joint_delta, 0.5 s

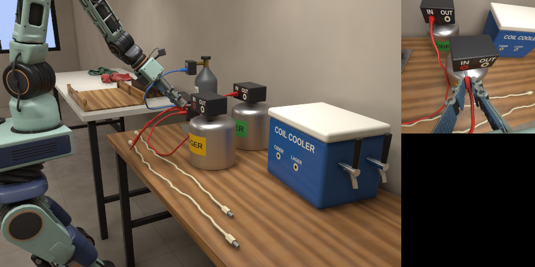R joints 50 9 52 140 79 -26 96, 490 -94 247, 59 -32 -74, -16 -95 29, 17. Torso joints 355. Base. Camera -205 -1123 542, 58 75 -32, 79 -61 -1

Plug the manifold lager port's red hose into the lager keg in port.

R518523520482522488465484 B500500500
